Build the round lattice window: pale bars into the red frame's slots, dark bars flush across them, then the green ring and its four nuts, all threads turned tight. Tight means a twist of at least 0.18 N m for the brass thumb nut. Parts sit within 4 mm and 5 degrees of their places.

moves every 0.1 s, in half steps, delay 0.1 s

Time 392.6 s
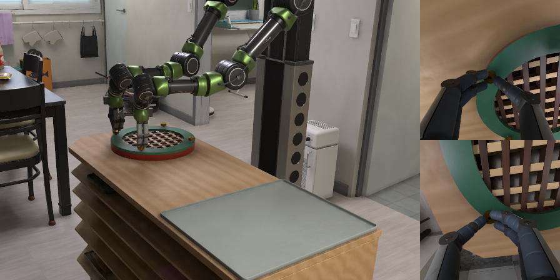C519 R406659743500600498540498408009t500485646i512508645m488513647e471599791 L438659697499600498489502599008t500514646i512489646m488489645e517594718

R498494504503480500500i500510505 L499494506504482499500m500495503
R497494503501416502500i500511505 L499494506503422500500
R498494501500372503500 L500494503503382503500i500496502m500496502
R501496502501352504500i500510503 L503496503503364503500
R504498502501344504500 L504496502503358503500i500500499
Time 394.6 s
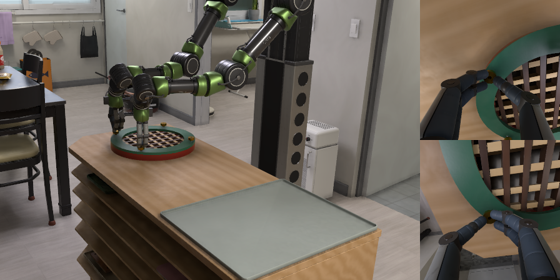C519 R406659743500600498540498408009t500485645i512509645m488513647e471600791 L438659697499600498489502599008t500514646i512488646m488489645e518594718

R498494504503482500500i500508505 L499494506504482499500i500496503m500495503
R497492503501416502500i500509504 L500494503503422500500m500495503
R498494501500372503500 L501494502501382502500
R501496502501352504500i500509503 L503496503503364503500
R503496503501344504500i500507502 L503494503503358503500i500501499m500501499
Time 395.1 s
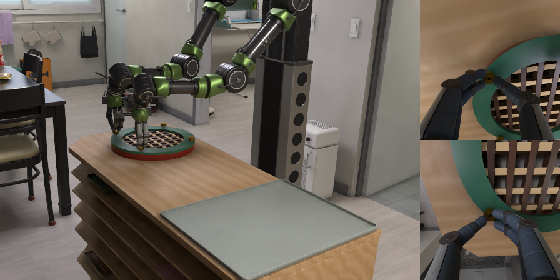C519 R406659743502600498584497446012t500486645i512517649m488513647e477606797 L438658697500600499440501580013t500514646i512485648m488484649e525601721

R501496502499342506500i500500499 L501496502503356503500i500502498m500503498
R498496501499342506500i500495498 L500496503503354503500
R497498500499350506500i500495498 L498498501503362503500
R497498500498392507500i500496498 L497498503501398504500
R497498500498438504500i500498499
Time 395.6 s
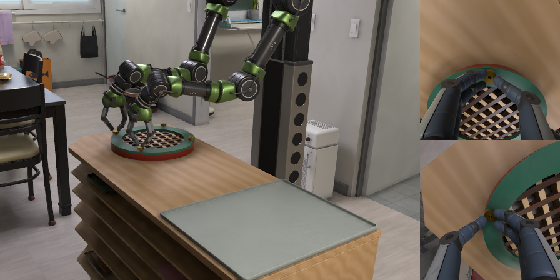C519 R406658743501600500594499534011t500486645i512514647m488513647e484613808 L438658697500600500400500507010t500514646i512487646m488487647e535609729

L500498500
hold
hold
hold
hold
hold
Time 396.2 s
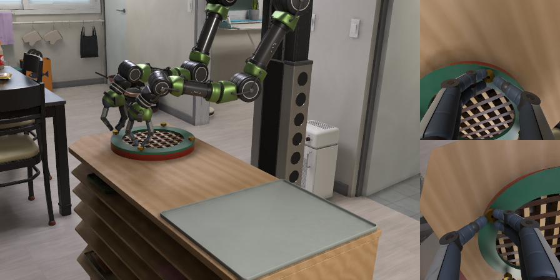C519 R405658742500600499590500544010t500486645i512513647m488513647e484613809 L437658697499600500400499497010t500514646i512487646m488487647e536610730

R501506502 L501508502
R503514500500508500500 L501516502500508500500
R503518503500548500500 L503518503499548498500
R503518503500596500500 L503518503499594498500
R500518503500634500500 L503516503499632498500
R498516501502652499500 L501516502502650499500i500499501
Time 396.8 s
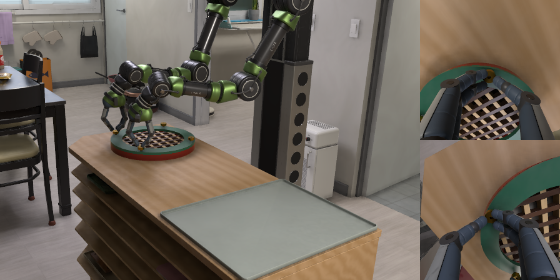C519 R406659743501600499599499517007t500486645i512510645m488511645e483611806 L438659698500600499403501526008t500514646i512488645m488490645e532608727

R498516501503658500500i500504502 L501514502503658500500m500496502
R500516503503660500500i500505502m500503502 L500514503503660500500i500498502
R500514503503660500500i500506503m500504503 L501514504504662502500m500495503
R501512504503652500500i500507503m500505503 L501512504504652499500i500498503m500494503
R499504506503612500500i500508504m500506503 L502504506504612499500i500497503
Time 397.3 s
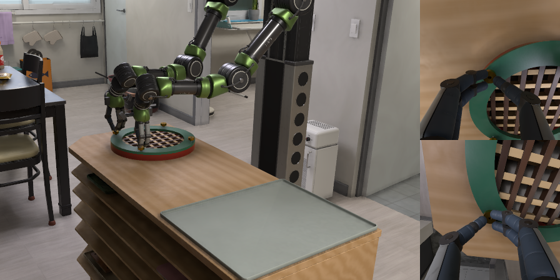C519 R406659743501600498554498416007t500486646i512509645m488510645e473601793 L438659697499600498486502599008t500514646i512489645m488489645e518595718

R499498506504558499500i500509504m500507504 L502496506504558499500m500494503
R500494503503480500500i500510504m500507504 L501494504504480499500i500496503m500494503
R500494500501414502500m500507504 L501494502503414500500
R502494499500370503500i500508503m500507503 L500494500503370500500i500496502
R503496500500350503500m500499499 L503496500501350502500i500497501
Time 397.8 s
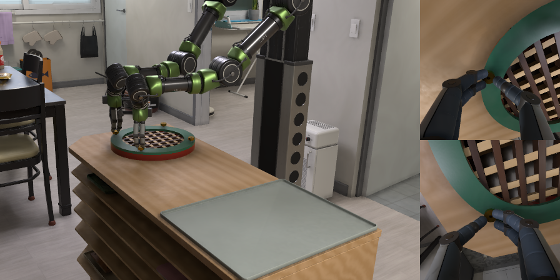C519 R405659743501600498555498416012t500486645i512514647m488516649e475603794 L437658697500600499485501599011t500514646i512486648m488486648e520597719

R503496500501344504500m500497498 L503494503501344502500i500501499m500501500
R501496502501342504500i500497499m500496498 L503496503501342502500i500502498m500503498
R498496501499342506500i500494498 L500496503503342503500
R497500500498350504500 L498500501501350504500
R497506500498390504500 L497506500499390506500
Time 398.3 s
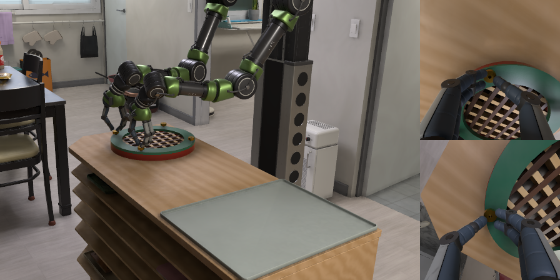C519 R406658743502600500598498518011t500486645i512515648m488513647e483612807 L438658697501600500403501524010t500514646i512487647m488486647e533608727

R497512500498446504500 L498514501499446506500
R500518503500524503500i500497499 L501516502500522503500
R500516503500588500500 L503516503500588500500m500501500
R500514503500630500500i500497498m500499499 L501516504499632498500m500501500
R498512501500650500500i500498499 L500516503502652499500
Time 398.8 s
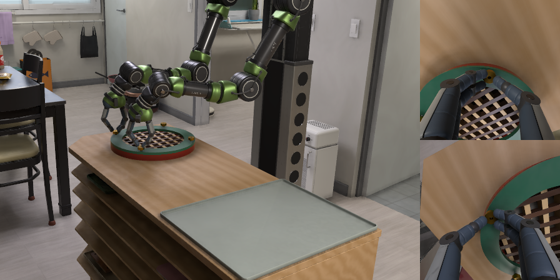C519 R406660743501600499600499507011t500486646i512514647m488513647e483611806 L438659697500600499406501535009t500514646i512488645m488487646e533608727

R498510501500658500500i500498499 L500514503503660500500
R500510503503662500500 L501514504503662500500i500499503
R500510503503662500500i500497500 L501512504503662500500i500498503
R501508504503654500500t500503499i500499500 L502510506504654499500
R501500504503614500500t500506498i500497500m500498500 L502504506506614498500i500497503
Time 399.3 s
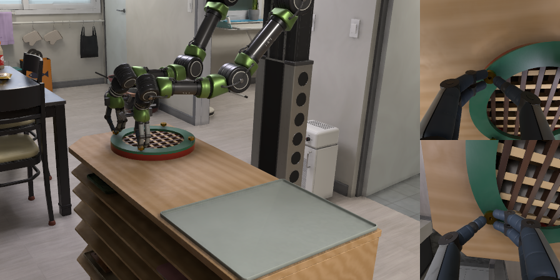C519 R406660743500600498554498416011t500485645i512513646m488512646e473602793 L438659697499600497486503599009t500514646i512489645m488487646e518595718

R500492503504558499500i500498499 L502496506506558498500
R498488501503480500500m500497499 L501494507504480499500i500496504
R498488501501416502500i500497499 L501492507503416500500
R500490500500372503500 L501492504504372502500i500495503
R501492502500352503500t500501500i500497499m500501500 L503494503504352502500
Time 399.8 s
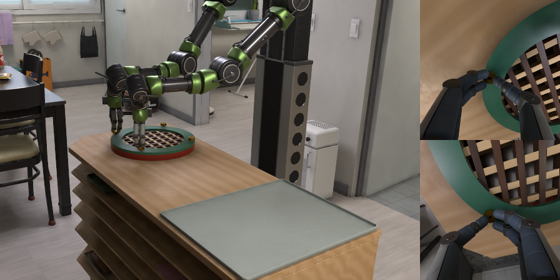C519 R405659743501600498563498422007t500489644i512515647m488510645e475603795 L437659697500600498475502597010t500514646i512487648m488487646e520597719

R501492502501344504500t500499500i500498499 L503494503504344502500i500498500
R501496502501342504500t500500501i500498499 L503496503503342503500i500501498
R500498500501342504500t500496502i500501501m500502502 L500498503503342503500i500502498
R499500498498350504500t500497501i500501501m500502501 L498500501501350504500
R497506500498392504500 L496506501501392504500
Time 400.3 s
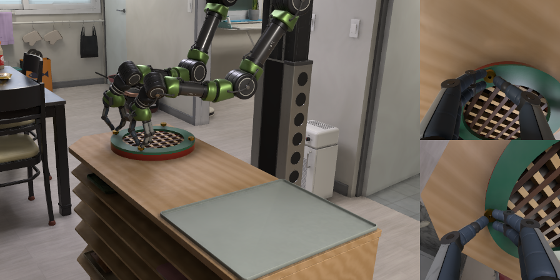C519 R406659743502600500598498519009t500487646i512513646m488512647e483612807 L438658697501600500403501524010t500514646i512487647m488487646e534608727

R497512500498446504500 L497512503500446503500
R498516501498524501500 L500516503498524501500
R501518504500588500500i500499500 L503518503500588500500
R500518503502632499500 L503516503500632500500
R500516503502652499500m500501501 L501516504502652499500m500498501
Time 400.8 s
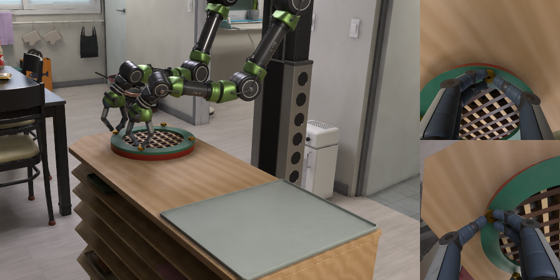C519 R406659743501600499600499507008t500486645i512511645m488511645e483611806 L438659697501600499406501535008t500514646i512488646m488490645e532607727

R498516501501658502500i500502502m500502502 L501514504503658500500m500496502
R498514504501662502500i500503503 L501514504503660500500
R498514504503662500500i500504503m500504503 L501514504506662501500m500495503
R499512506503654500500m500505503 L502512506506654501500i500498502
R499506506506614501500t500501500i500506504m500506503 L502504506507614499500m500494503
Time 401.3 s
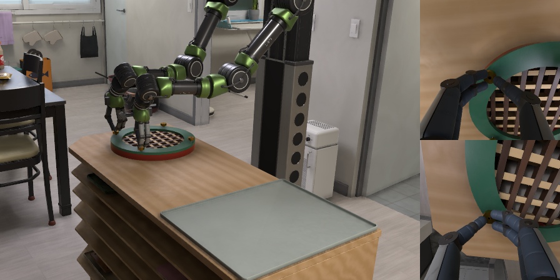C519 R406659743501600497563497422008t500485645i512509645m488510645e473602793 L438659697500600497475503597008t500514646i512488645m488490645e518594718

R499498506506558501500i500507504m500507504 L502496506506558498500m500493503
R498494504504480502500i500508504 L501494507504480499500i500497502m500493503
R498494501501416502500m500507504 L501492504503416500500m500493503
R500494500503372503500i500507503m500505502 L501494504501372502500i500497502
R501496502503352503500i500507503m500499499 L503494503503352503500i500499501m500494502
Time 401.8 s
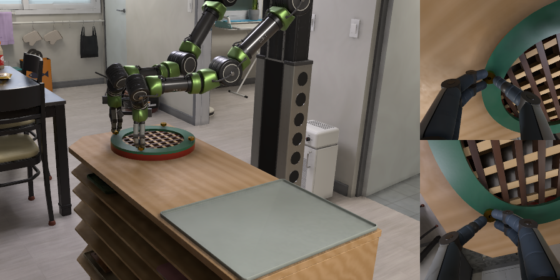C519 R405659743501600498555497417011t500486645i512512647m488516649e475603794 L437659697500600498484502599011t500514646i512486647m488486647e520597719

R503496503501344504500i500506502m500497498 L503494503503346503500i500501499m500501499
R501498502499342506500i500500499m500497498 L503494503503342503500m500504499
R498496501499342506500i500496498 L500496503503342503500m500504498
R497500500499350506500 L498500501501350504500m500503499
R497506500499392506500i500497499 L496506501501392504500
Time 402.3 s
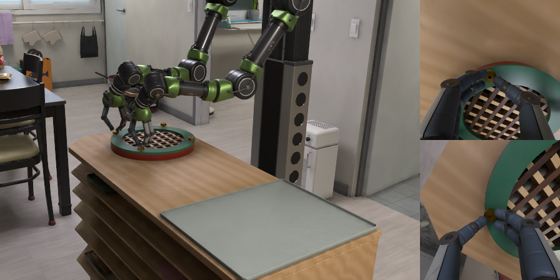C519 R406659743502600500600498509011t500486645i512515648m488514647e483612807 L438658697501600499406502534010t500514646i512487647m488486647e534609728

R497514500498446504500i500498499 L497514503501446504500
R500518503498524501500 L500516503500524503500
R500516503500588500500i500496498 L503516503500588500500
R500514503500632500500 L503516503499632498500
R498512501500652500500i500497499 L501516502500652500500
